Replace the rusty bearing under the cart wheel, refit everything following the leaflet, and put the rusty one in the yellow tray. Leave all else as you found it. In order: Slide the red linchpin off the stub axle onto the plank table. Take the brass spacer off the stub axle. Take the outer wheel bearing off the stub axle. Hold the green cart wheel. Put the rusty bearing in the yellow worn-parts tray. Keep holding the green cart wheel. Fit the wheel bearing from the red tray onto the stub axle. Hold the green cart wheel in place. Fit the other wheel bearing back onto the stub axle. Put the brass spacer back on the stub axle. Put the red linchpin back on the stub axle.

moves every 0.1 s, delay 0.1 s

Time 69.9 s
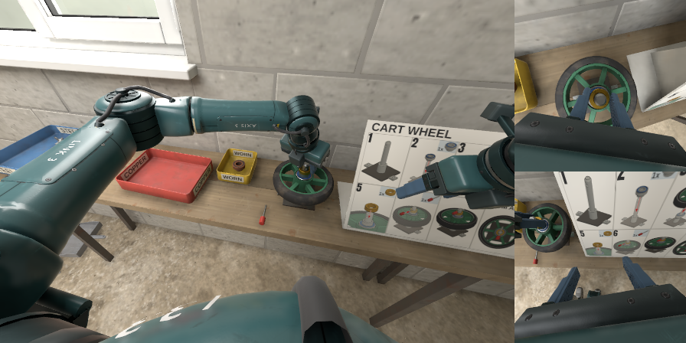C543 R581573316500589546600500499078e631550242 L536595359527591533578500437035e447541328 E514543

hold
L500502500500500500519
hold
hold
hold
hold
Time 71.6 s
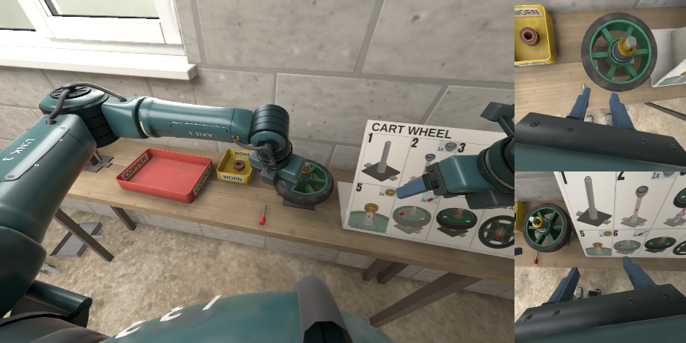C543 R581573316500589546600500499078e631550242 L514593340518593531587499452036e428539326 E514543

L479528484494486503500
L488538492495487503500
L494540496496489503500
L498532498497491502500
L499519499498495501500
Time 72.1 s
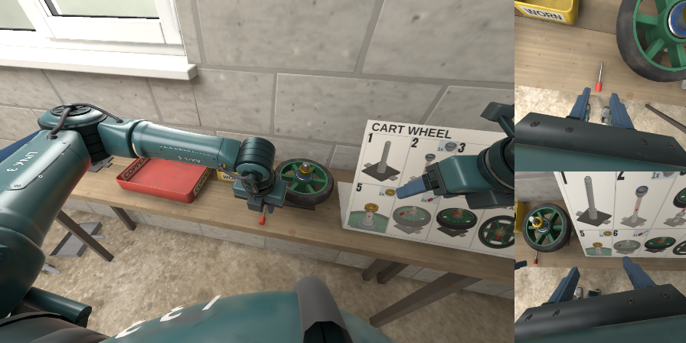C543 R581573316500589546600500499078e631550242 L504608332507596525597500474036e425547325 E514543

L499509500499498500500
hold
hold
hold
L501508502
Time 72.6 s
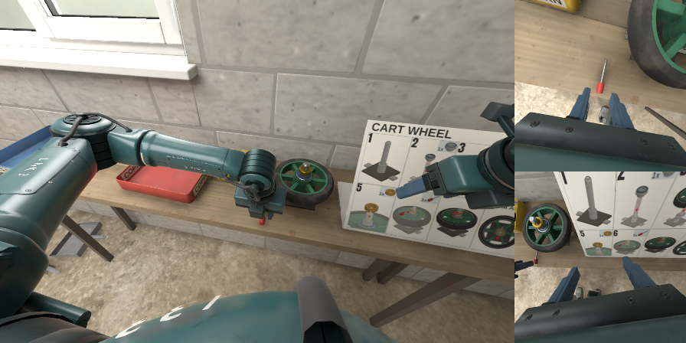C543 R581573316500589546600500499078e631550242 L503614332505597524598500478036e426550325 E514543

L501516504500501500500
L501519504
L501516504
L501513503
L501510502
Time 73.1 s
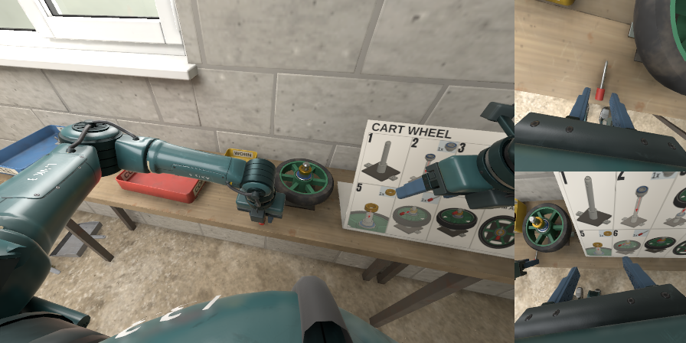C543 R581573316500589546600500499078e631550242 L504621334505597524597500478036e427554325 E514543

L501505501
hold
L500500500
L500500500500500500464
hold
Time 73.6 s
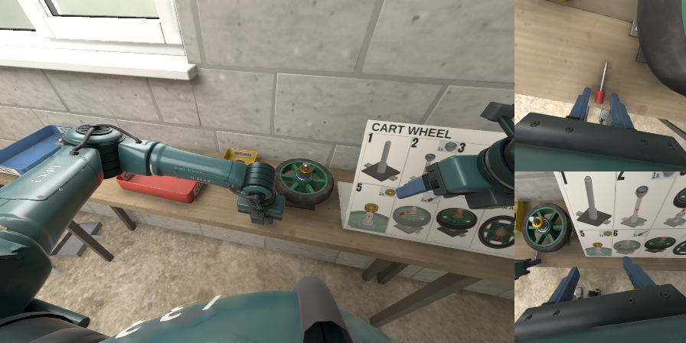C543 R581573316500589546600500499078e631550242 L504623335505597524597500478034e427555325 E514543

hold
hold
hold
hold
L500496500e500494501
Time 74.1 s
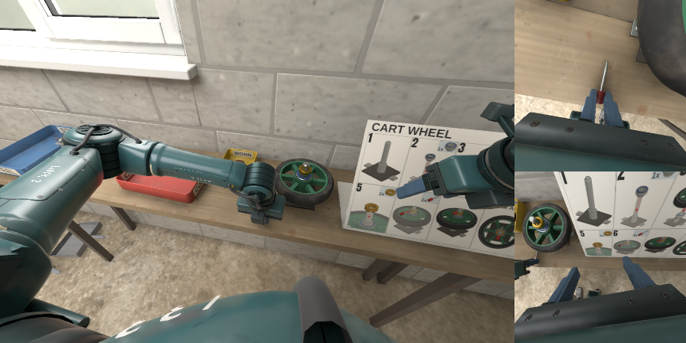C543 R581573316500589546600500499078e631550242 L504623335505597524597500478014e427555325 E514543

L500488500
L500476501501500500500
L500465501502500500500
L501457501502500500500
L502453501502500499500
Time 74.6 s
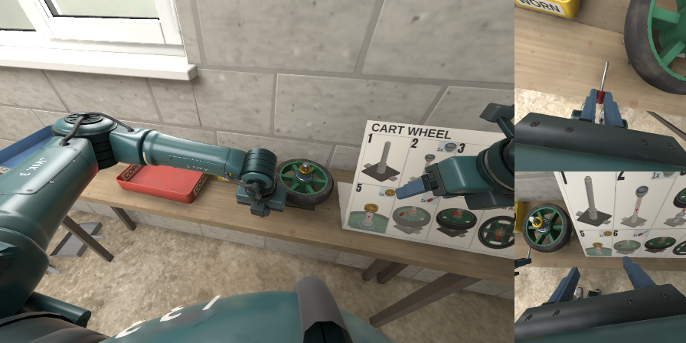C543 R581573316500589546600500499078e631550242 L504612335506596526597500477014e427550325 E514543

L507458501503499499500
L517467502503499500500
L530480502503500500500e531487507
L542490503503500500500e541492507
R500500500 L546497503503500499500e546497504
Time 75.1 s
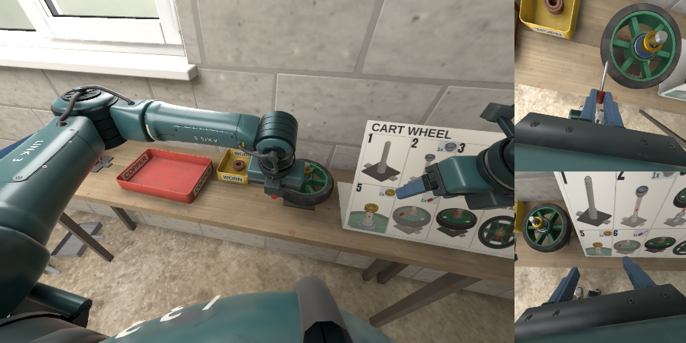C543 R581573316501589545600500499078e631550242 L514594335507595530598500478014e433540327 E514543

L543499504503500499500
L533500507
L519500510
L507500510501500499500
hold
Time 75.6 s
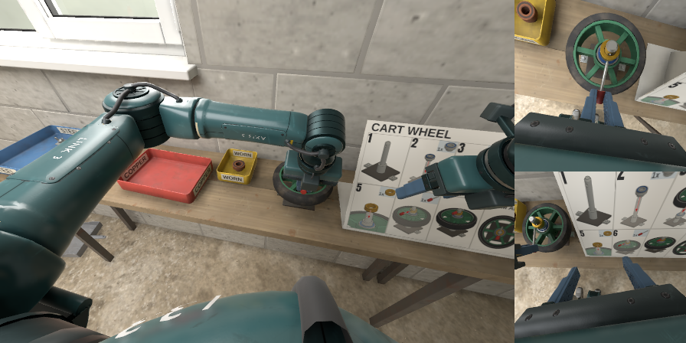C543 R581573316500589546600500499078e631550242 L530594339507594533598501478014e451540328 E514543

hold
L500500500
hold
L501500502
L501501505
L502501508501500500500
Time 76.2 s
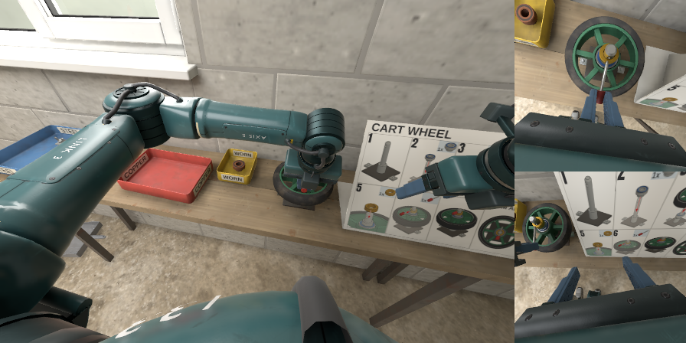C543 R581573316500589546600500499078e631550242 L531594340507594534598500479014e452540328 E514543

L502501510
L503500514
L505500522
L505499524
L504499518
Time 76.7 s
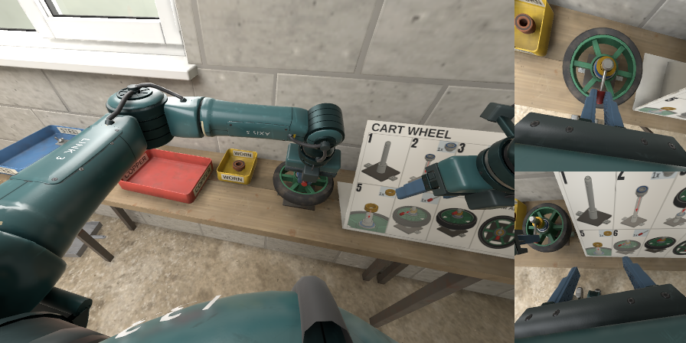C543 R581573316500589546600500499078e631550242 L532594347507594534598500479014e453540328 E514543

L502500510
hold
hold
L500500500
hold
L500500500500500500520
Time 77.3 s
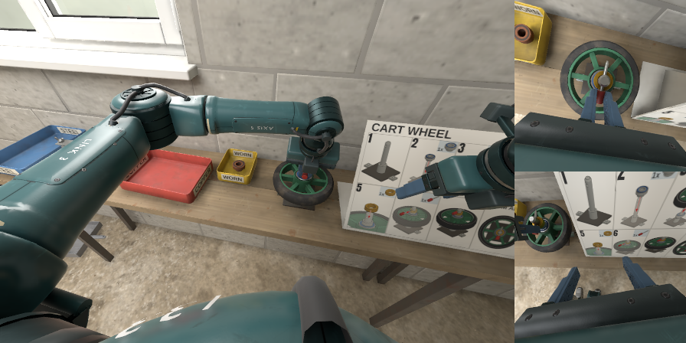C543 R581573316500589546600500499078e631550242 L533594352507594534598500479014e454540328 E514543

hold
hold
hold
hold
hold
L500496498
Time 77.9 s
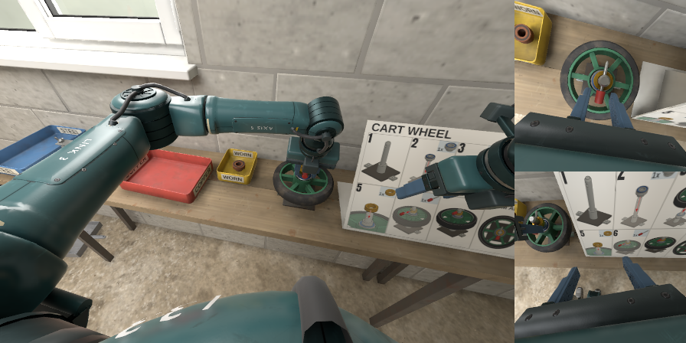C543 R581573316500589546600500499078e631550242 L533594352507594534598500479034e454540328 E514543

L499488496
L497482494500500500536
L493482492500501500500
L485482491501504500500
L472482491501509499500
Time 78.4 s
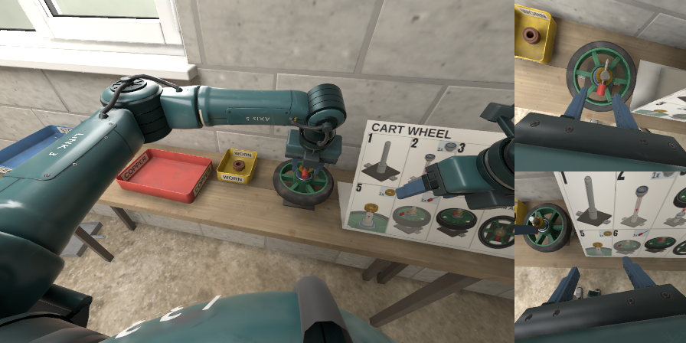C543 R581573316500589546600500499078e631550242 L531587349508593535597500477050e452537328 E514543

L463482490501512499500
L459483489502513499500
L460485489502512499500
L460485489502512499500
L465487491502511499500
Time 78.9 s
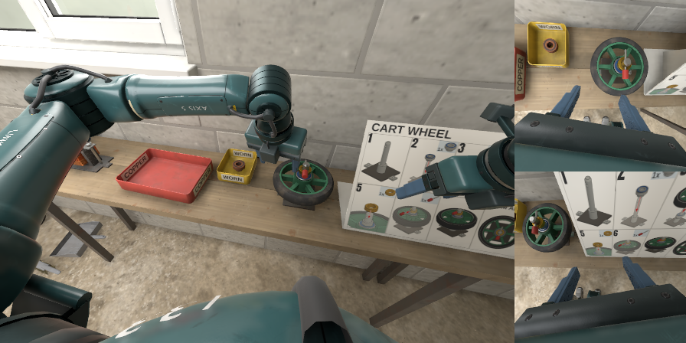C543 R581573316500589546600500499078e631550242 L511577344518592536590500457070e429534326 E514543

L474491493501509500500
L485494496500505500500
L494497499500502500500
L499500500
hold
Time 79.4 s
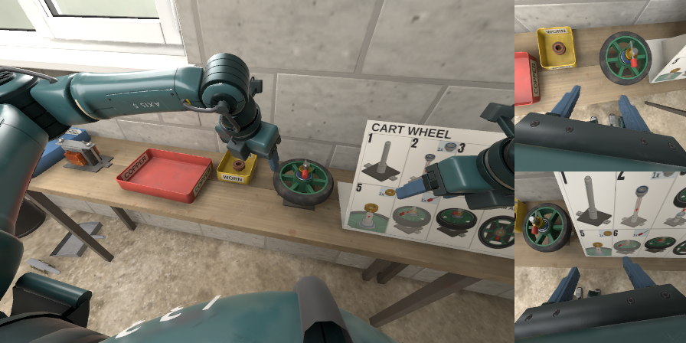C543 R581573316500589546600500499078e631550242 L502574341523591536585500447070e414533322 E514543

hold
hold
hold
hold
hold
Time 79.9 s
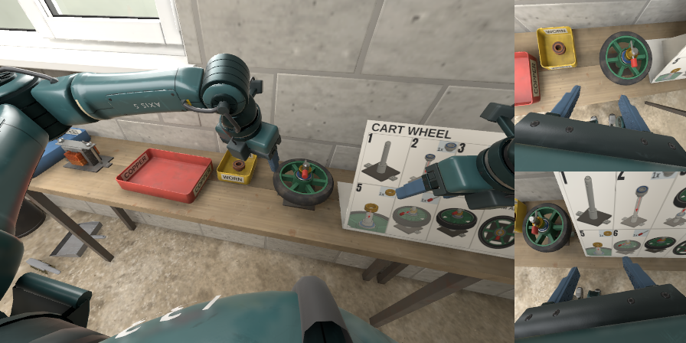C543 R581573316500589546600500499078e631550242 L502574341522591536585500447070e414533322 E514543

hold
hold
hold
hold
hold
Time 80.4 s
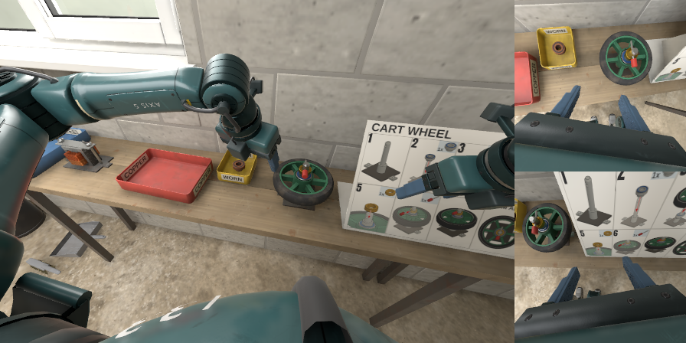C543 R581573316500589546600500499078e631550242 L502574341522591536585500447070e414533322 E514543

done
